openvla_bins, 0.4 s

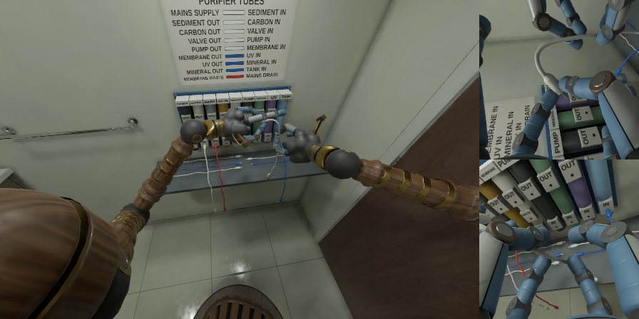R 188 -90 682, -32 -36 87, 39 79 47, 40, tips 0 -30 179, 30 0 179, 0 30 179, -30 0 178. L 92 -153 649, 86 -22 46, 23 97 5, 8, tips 0 13 177, 115 0 177, 0 -14 178, -119 0 176. Base. Head 15 44. Camera 1586, 0 -72 -70

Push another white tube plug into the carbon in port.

63 137 108 126 119 133 53 128 128 128 128 128 128 128 128 128 128 128 129 66 136 115 173 161 118 0 128 128 128 128 128 128 128 128 128 128 128 128 128 128 128 128 128
